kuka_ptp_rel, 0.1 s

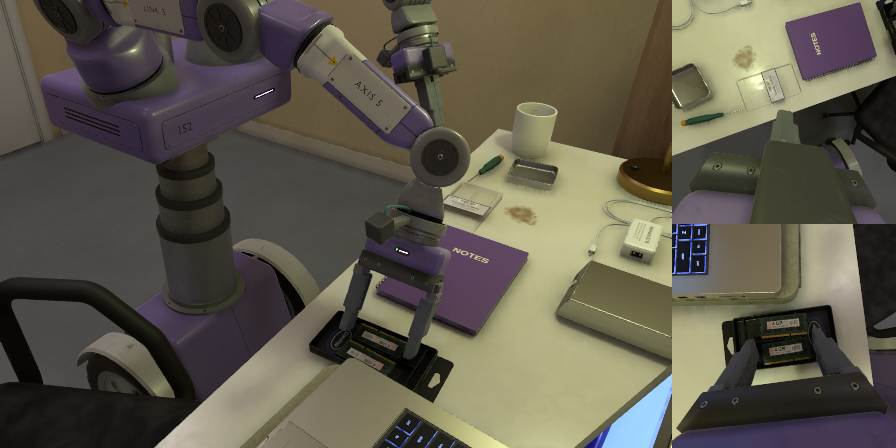R joints -3 83 -15 40 -40 66 -75, 622 -265 27, -1 -51 -86, -100 -8 6, 75. L joints -5 33 -6 120 -30 1 -4, 499 124 144, 44 -24 -86, -48 -88 0, 0. Torso joints 199. Camera 853 -723 512, -46 71 -54, 83 55 1

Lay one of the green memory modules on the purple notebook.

R: PTP_REL {A1 0.15, A2 0.52, A3 0.05, A4 -0.84, A5 0.05, A6 0.24, A7 -0.21}
L: PTP_REL {A1 0.04, A2 0.05, A3 0.04, A4 -0.07, A5 0.00, A6 0.04, A7 -0.01}
L: GRIP(0.3)
